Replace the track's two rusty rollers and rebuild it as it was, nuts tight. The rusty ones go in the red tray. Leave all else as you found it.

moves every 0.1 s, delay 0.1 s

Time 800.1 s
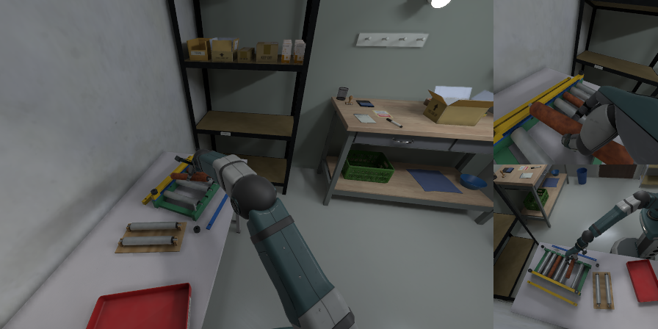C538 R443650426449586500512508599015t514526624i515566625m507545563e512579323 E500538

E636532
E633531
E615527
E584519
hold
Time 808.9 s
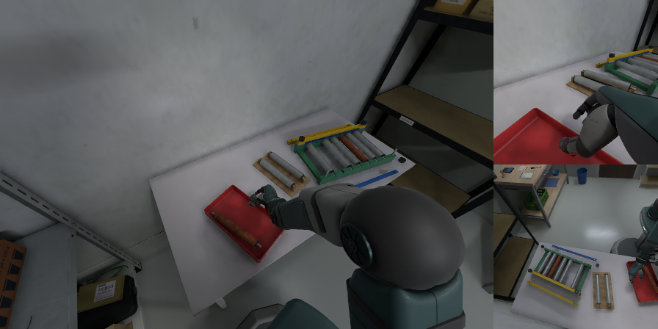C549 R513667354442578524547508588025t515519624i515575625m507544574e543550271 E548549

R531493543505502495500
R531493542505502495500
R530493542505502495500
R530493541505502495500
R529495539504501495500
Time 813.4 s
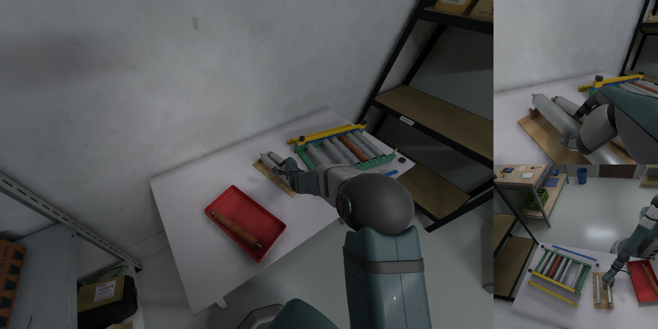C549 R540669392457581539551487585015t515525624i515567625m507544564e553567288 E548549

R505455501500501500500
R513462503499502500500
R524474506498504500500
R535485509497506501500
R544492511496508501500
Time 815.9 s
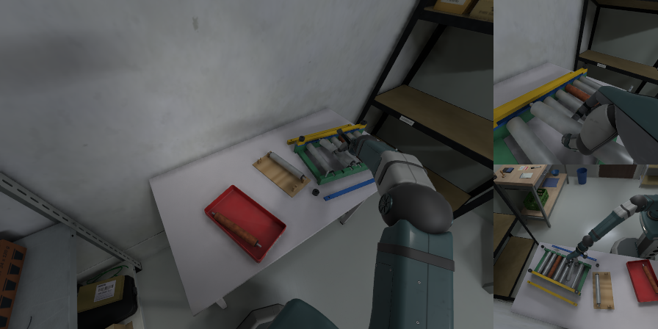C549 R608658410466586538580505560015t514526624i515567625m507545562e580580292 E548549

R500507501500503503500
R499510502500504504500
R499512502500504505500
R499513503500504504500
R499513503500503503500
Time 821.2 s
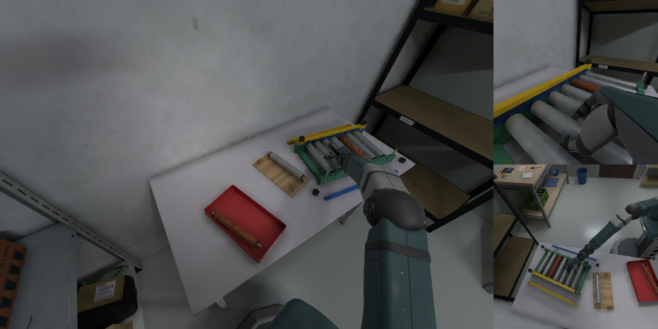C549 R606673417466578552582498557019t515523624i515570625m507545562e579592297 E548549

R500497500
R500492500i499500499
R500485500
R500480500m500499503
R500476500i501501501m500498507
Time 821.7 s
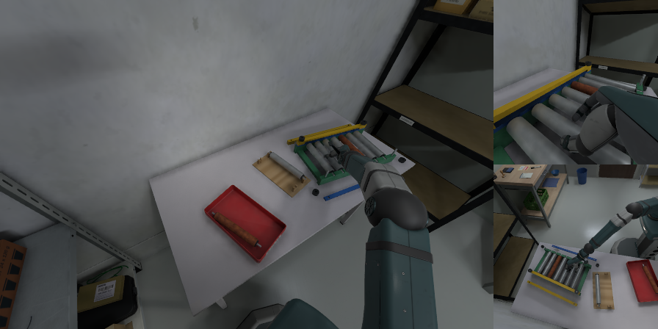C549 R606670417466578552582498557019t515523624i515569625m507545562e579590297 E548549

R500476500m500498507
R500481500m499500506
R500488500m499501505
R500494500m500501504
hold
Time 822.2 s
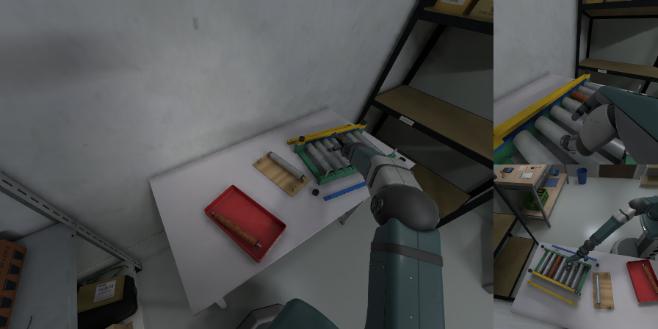C549 R606660417466578552582498557019t515523624i516571626m506543571e579584294 E548549

hold
hold
B504500499
B516500498
B533500496
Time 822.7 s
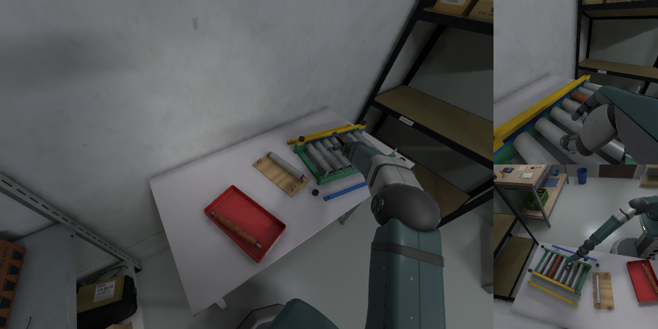C549 R606659417466578552582497557019t515523624i516571626m507544574e578584294 E548549

B546500494
B552500493
B549500493
B539500494
B524500496
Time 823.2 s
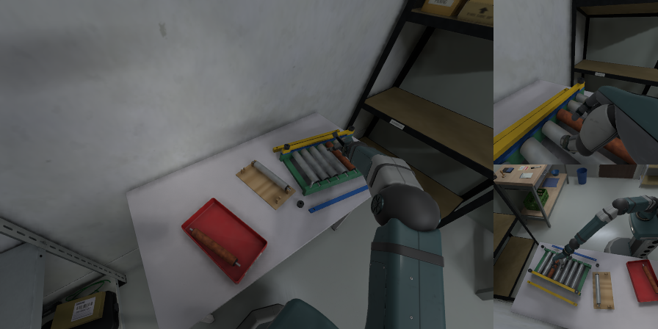C549 R605659417466578552582498557019t515523624i516571626m507544574e576584293 E548549

hold
hold
hold
hold
hold
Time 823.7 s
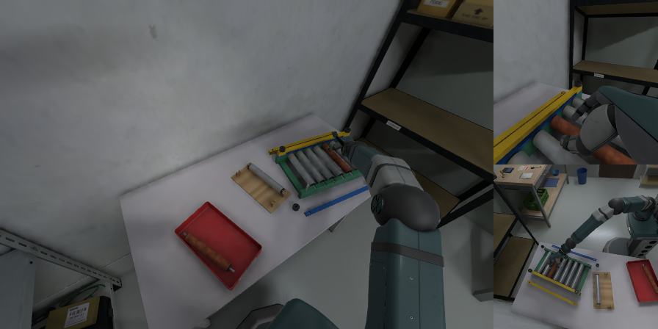C549 R606659417466578552582498557019t515523624i516571626m507544574e578584294 E548549

hold
R505500497500501500500
R512502494499501500500
R518508491498502500500
R520514489498502500500
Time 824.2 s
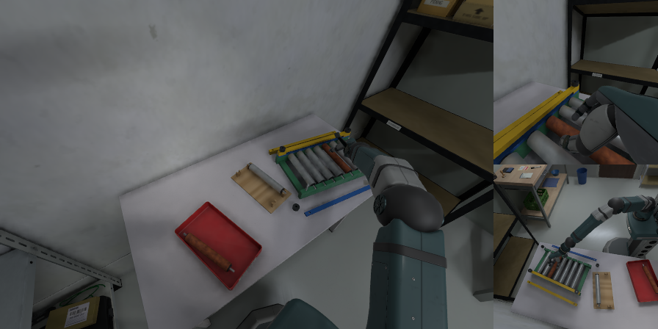C549 R609660416467579552583498556019t515523624i516571626m507544574e579583294 E548549

R514517492
R507515496499501500500
R502508499
R501503500500500500500
hold
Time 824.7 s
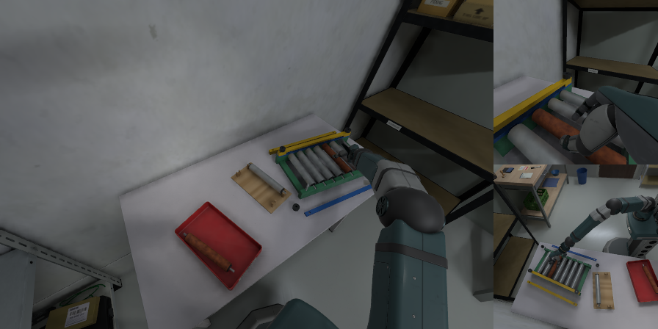C549 R614666413468580551584499554019t515523624i516571626m507544574e582586294 E548549

hold
R500503500
R500507500
R501511500
R501512500
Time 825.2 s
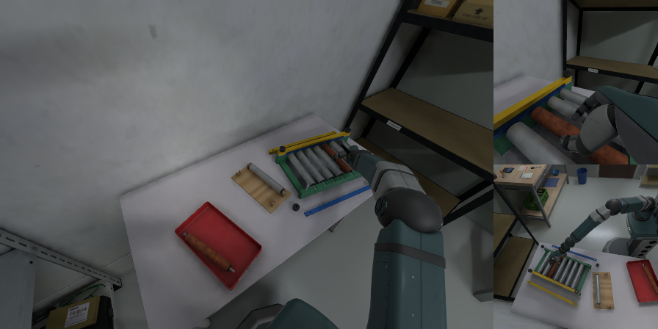C549 R614669413468580551584499554019t515523624i516571626m507544574e582587295 E548549

R501511500
R501509500
hold
R500501500
hold
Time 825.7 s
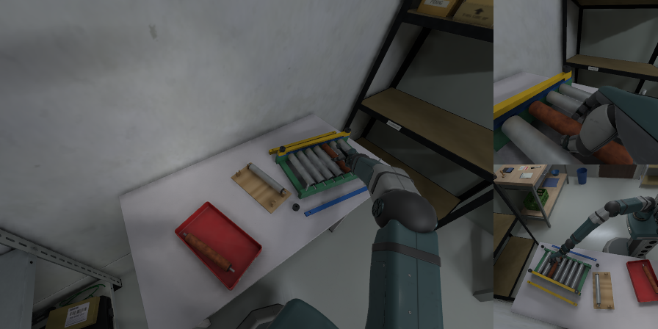C549 R614673413468580551584499554019t515523624i516570626m507544574e583590296 E548549

Rt500504500i500495500
hold
Rt500499500i500499499
Rt500509498i501490497m500500499
Rt501520495i502480494m500500497
Rt502527491i503474491
Ri504476491m500500497
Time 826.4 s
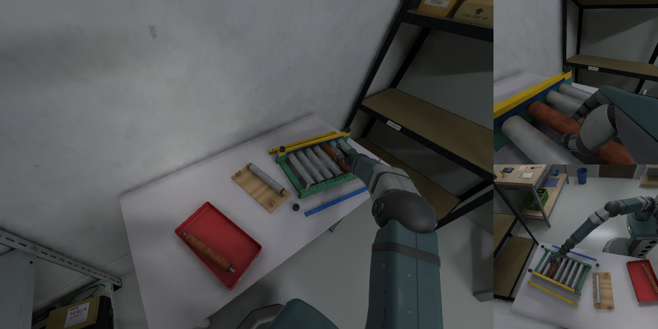C549 R614673413468580551584499554015t515525624i515566625m507544572e583590296 E548549

Rt502527491i504475491m500500497
Rm500500497
Rm500500497
hold
Rm500500497
R500499500499500500500
R500498500497500501500m500500497
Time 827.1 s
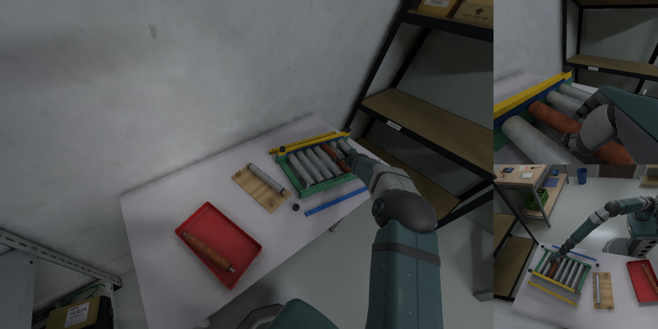C549 R614673413468580551584499554015t516526624i515566625m507544566e583590296 E548549

R500496501495500501500
R500494501495500502500
R500493500496500502500m500501499
R500494500496500501500
R500494500496500501500
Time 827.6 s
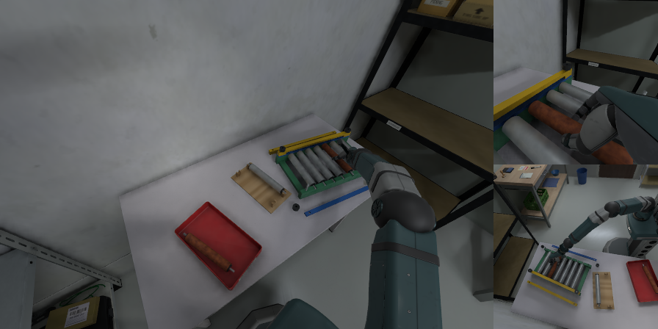C549 R614671413466583545584505554015t515526624i515567625m507544563e583591296 E548549

R500495500496500501500
R501495499496500501500
R501495497497500501500
R502495494
R503495490499500500500t501526491i505473490
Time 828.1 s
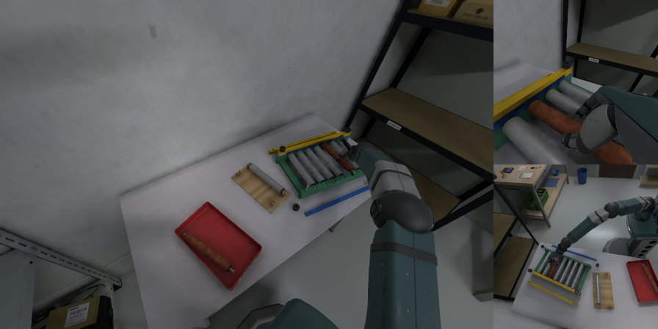C549 R614670412464585539584511553015t515526624i515567625m507545563e583592296 E548549

R504496490
R505494488499500499500
R505489490500500499500
R503481493
R500476495
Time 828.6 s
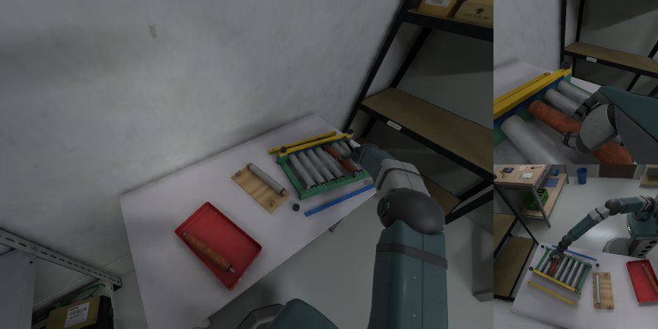C549 R617668408465586538584511553014t516527624i516567626m507545563e584587294 E548549

R499469496
R500463495500499499500
R501464495t506524492
R501470496
R501478497501500500500
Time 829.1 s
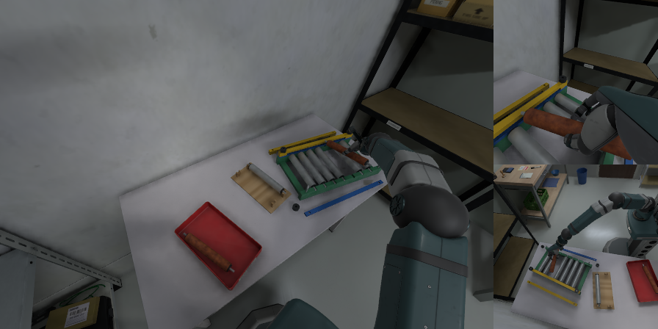C549 R617653406466586538584509553013t511528623i517567626m507545563e583577290 E548549

R500485498t508524492
R500491499500500500500
R500496499
hold
hold
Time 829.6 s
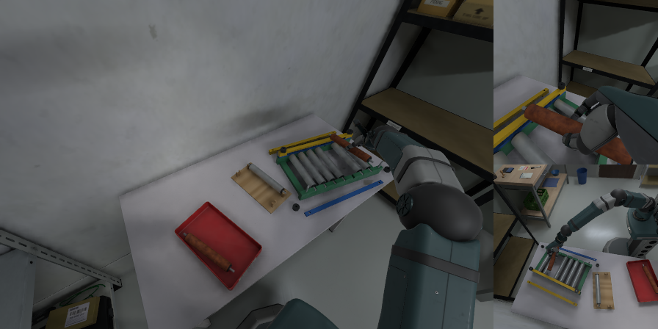C549 R617646405466586539584509553014t514527624i517567626m507545563e582574288 E548549

hold
R494499498
R487500496500499501500
R474501491500498501500
R464502488500497502500
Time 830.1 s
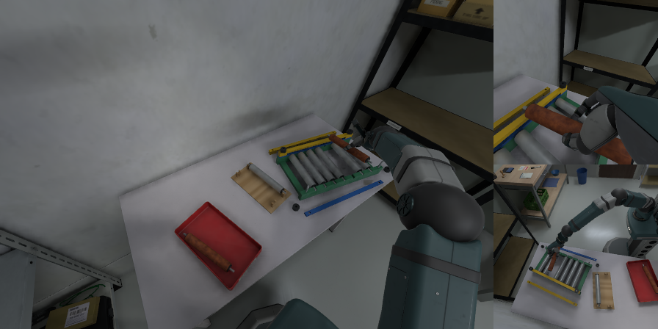C549 R615646404466586539584509554014t514527624i517567626m507545563e581572287 E548549

R455503485500497502500
R451503484500496503500t506525492
R449503484500496503500
R449503484499495503500
R448504484499495502500
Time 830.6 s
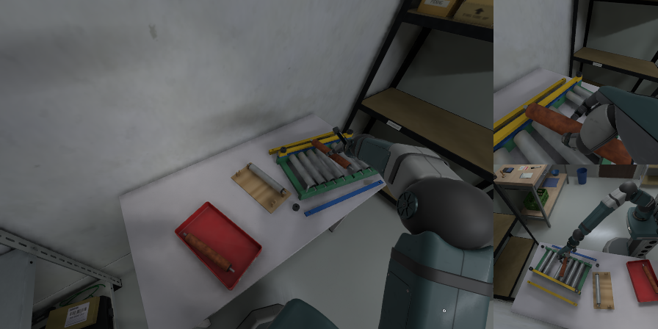C549 R592648397460584537580512558014t515527624i517567626m507545563e572562282 E548549

R448504484499495503500
R448504484499495503500
R448504484499494502500
R448504483499494502500
R449504481499495503500
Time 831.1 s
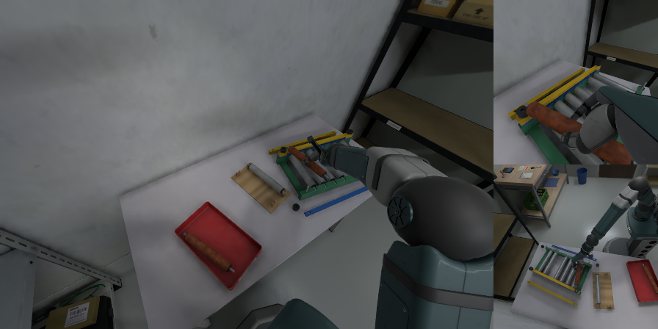C549 R565651388453583531574516566014t516527624i517567626m507545563e562555277 E548549

R450504479499495503500
R451504477499494503500
R451504475499494503500
R453504473499494503500
R454504471499494503500
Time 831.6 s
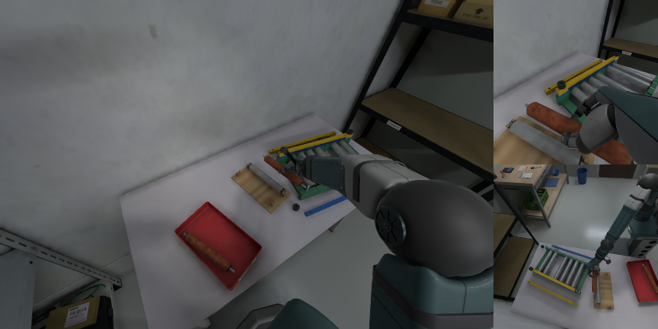C549 R540654376447581525566521572014t516527624i517567626m507545563e554550272 E548549

R455505469498494503500
R457505467498494503500
R459505465498494503500
R460504463498494503500
R461505461498494503500
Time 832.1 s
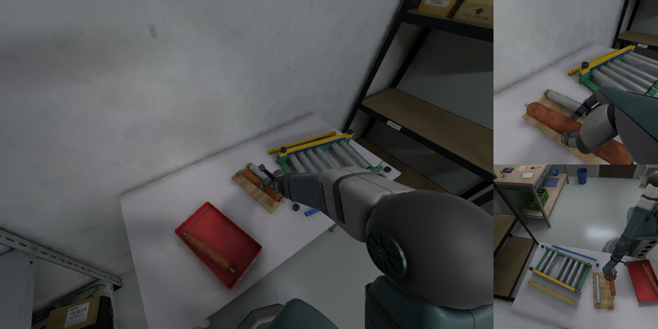C549 R517657359441579518557525578014t516527624i517567626m507545563e546546265 E548549

R463505460498494503500
R464505459498494503500
R464505459498493502500
R464505459498493502500
R464504459498492502500
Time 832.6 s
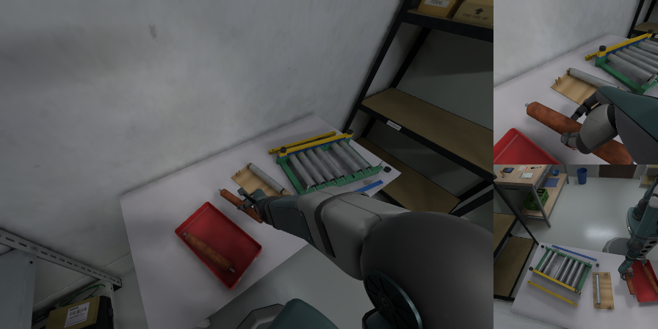C549 R499660338436577508547530583014t516527624i517567626m507545563e541543258 E548549

R465505459497492502500
R469506464498493502500
R475507472498495502500
R485509483499497501500
R492510491499498500500
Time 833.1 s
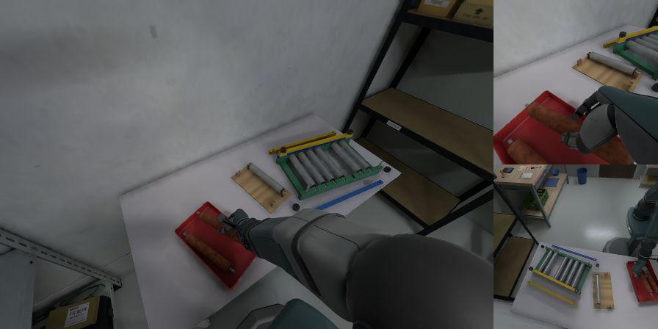C549 R483664319434575498536534587014t516527624i517567626m507545563e535542253 E548549

R497507496
hold
hold
R500499500
R500500500
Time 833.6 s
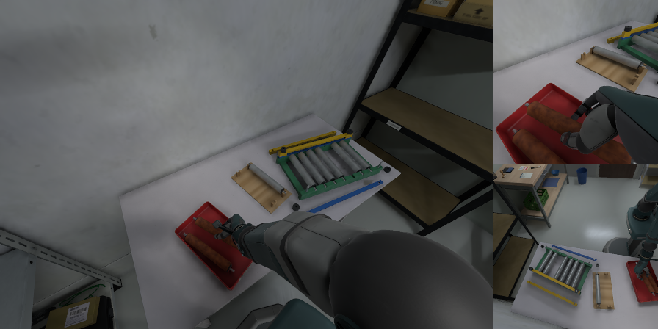C549 R481667317434575496534535587014t516527624i517567626m507545563e533543255 E548549

R500503500
R499508501
R499513501
R500516500
R500516500501500501500
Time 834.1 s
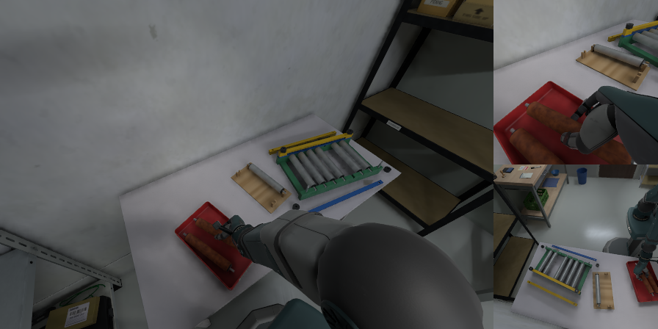C549 R481670317434575496534535587014t516527624i517567626m507545563e531545257 E548549

R500515500
R501513500
R501510499t503520494i501480493
R500505499t501507498i500493498
Rt500499500i501501500
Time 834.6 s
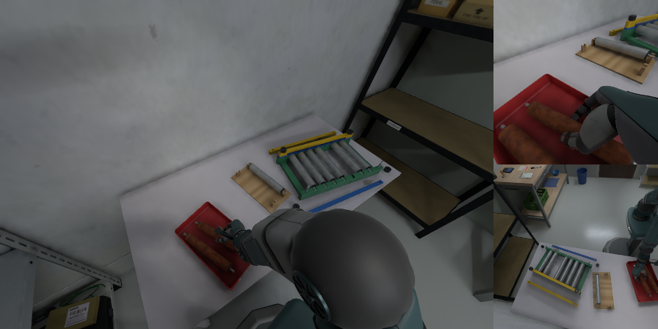C549 R481678317433574497534535587014t516527624i516567625m507545563e527550263 E548549

Rt500497500i501503500
R501499500t500495500i501504500
hold
Rt500497500i500501500m500499504
Rt499498500i499500500m500498507
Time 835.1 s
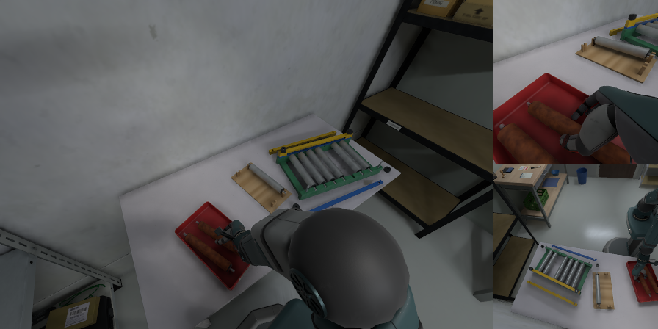C549 R481678317433574497534535587021t516522624i516572626m507545563e527550263 E548549

Rt499499500m500498507
Rm499500506
Rm499501505
hold
hold
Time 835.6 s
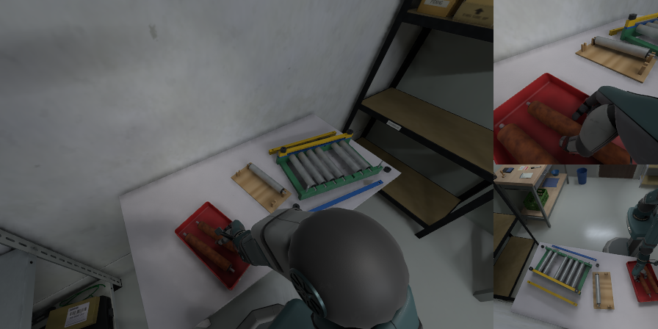C549 R481678317433574497534535587022t515521624i516572626m506543572e527550263 E548549

R501495501
R502489503500501500500
R502483504
R502479505500501500500t500498500i500502500
R504479506
